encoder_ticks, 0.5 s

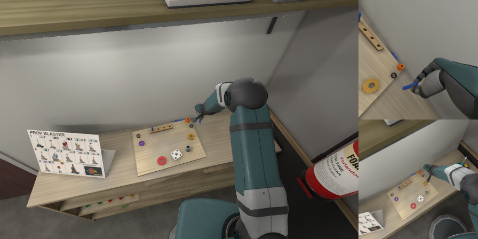R joints -16 50 97 -4 -18, 656 174 167, 8 -17 -98, 86 50 -2, 0, tips 15 36 124, 17 57 125, 6 45 62. Torso joints 781. Base. Head 11 51. Camera 15 187 927, 61 12 -78, 19 -98 0
1868,2617,3153,1997,1843,0,15,36,124,17,57,125,6,45,62,781,0,0,2048,2171,2631

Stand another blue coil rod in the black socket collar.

2014,2574,3142,2052,1824,0,16,48,119,18,46,120,6,45,62,781,0,0,2048,2171,2631
